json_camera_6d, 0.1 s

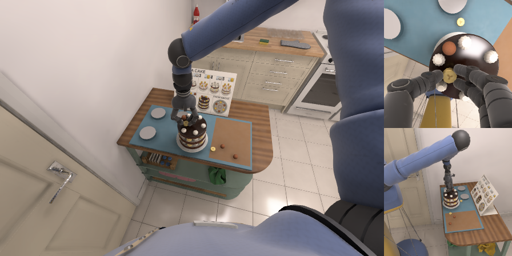R -36 -35 786, 1 63 78, 99 -13 10, 19, tips 0 -20 176, 15 20 177, -15 22 178. Base. Head -8 51. Camera 1635, 0 -62 -78
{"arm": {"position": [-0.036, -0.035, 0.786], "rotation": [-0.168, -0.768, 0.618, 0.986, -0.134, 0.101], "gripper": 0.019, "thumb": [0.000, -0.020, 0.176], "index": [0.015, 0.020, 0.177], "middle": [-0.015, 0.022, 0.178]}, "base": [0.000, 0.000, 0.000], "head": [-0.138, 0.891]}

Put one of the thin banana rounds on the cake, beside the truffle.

{"arm": {"position": [-0.037, -0.041, 0.778], "rotation": [-0.029, -0.778, 0.628, 0.999, -0.031, 0.008], "gripper": 0.004, "thumb": [0.000, -0.016, 0.175], "index": [0.015, 0.017, 0.176], "middle": [-0.015, 0.017, 0.177]}, "base": [0.000, 0.000, 0.000], "head": [-0.138, 0.891]}
